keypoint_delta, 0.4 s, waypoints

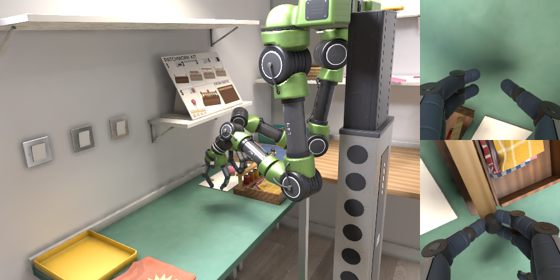R 97 548 1411, 15 97 -19, 60 -24 -76, 9, tips 0 -12 144, 12 14 145, -12 15 145. L -4 557 1271, -1 100 0, -96 -1 27, 27, tips 0 23 146, 12 -21 147, -12 -22 147. Base. Camera 670, -2 28 96, 100 6 0

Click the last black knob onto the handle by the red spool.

R499501501506498492495503506t500530483i500472485m500470483 L500500500503500499495500502t500500500i500500500m500500500 B500500500
